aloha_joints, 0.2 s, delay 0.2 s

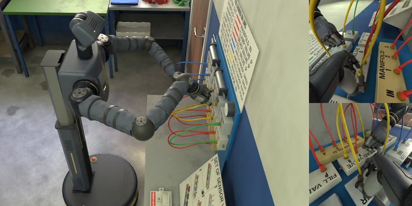R joints 97 36 -87 96 69 -61 -59, 657 -111 1162, 82 -26 -51, -5 85 -53, 0, tips 19 38 104, 19 54 106, 7 43 67, -10 40 60, -21 40 54. L joints 68 38 -88 93 -51 -10 80, 655 15 1048, 82 -29 -49, -1 85 -53, 10, tips 17 -29 107, 17 -65 108, 6 -44 74, -10 -41 66, -21 -39 60. Torso joints 758. Base. Camera 407 -1213 2197, -2 73 -68, 100 4 1
[1.191, 0.659, -1.533, 1.631, -0.890, -0.179, 1.400, 0.10, 0.017, -0.029, 0.107, 0.017, -0.065, 0.108, 0.006, -0.044, 0.074, -0.010, -0.041, 0.066, -0.021, -0.039, 0.060, 1.685, 0.621, -1.523, 1.675, 1.205, -1.065, -1.026, 0.00, 0.019, 0.038, 0.104, 0.019, 0.054, 0.106, 0.007, 0.043, 0.067, -0.010, 0.040, 0.060, -0.021, 0.040, 0.054, 0.758, 0.000, 0.000, 0.000]

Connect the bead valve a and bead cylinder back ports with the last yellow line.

[1.183, 0.654, -1.523, 1.619, -0.898, -0.170, 1.404, 0.10, 0.017, -0.029, 0.107, 0.017, -0.065, 0.107, 0.007, -0.044, 0.075, -0.010, -0.041, 0.066, -0.021, -0.039, 0.060, 1.682, 0.617, -1.522, 1.656, 1.204, -1.061, -1.036, 0.08, 0.018, 0.030, 0.106, 0.017, 0.065, 0.108, 0.007, 0.043, 0.074, -0.010, 0.040, 0.063, -0.021, 0.039, 0.059, 0.758, 0.000, 0.000, 0.000]
